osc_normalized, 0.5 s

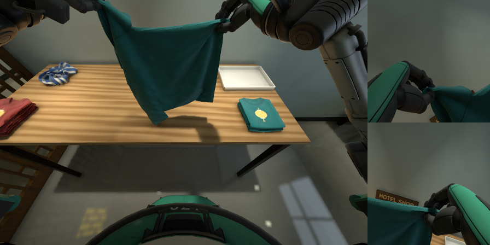R 526 -97 1210, 55 49 -68, 79 -3 62, 0, tips 16 47 121, 23 58 126, 4 56 124, -13 52 122, -27 54 109. L 528 212 1258, 80 -16 -58, -57 12 -81, 0, tips 17 -46 121, 23 -60 125, 5 -57 124, -13 -53 122, -27 -55 109. Base. Head 0 48. Camera 117 0 1324, 60 0 -80, 0 -100 0

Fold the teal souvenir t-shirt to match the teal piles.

[0.031, 0.074, -0.340, -0.137, -0.028, -0.152, 1.00, 0.000, 0.000, 0.000, 0.000, 0.000, 0.000, 0.000, 0.000, 0.000, 0.000, 0.000, 0.000, 0.000, 0.000, 0.000, 0.017, 0.088, -0.256, 0.014, 0.070, 0.111, 1.00, 0.000, 0.000, 0.000, 0.000, 0.000, 0.000, 0.000, 0.000, 0.000, 0.000, 0.000, 0.000, 0.000, 0.000, 0.000, 0.000, 0.000, 0.000, 0.000, 0.000]
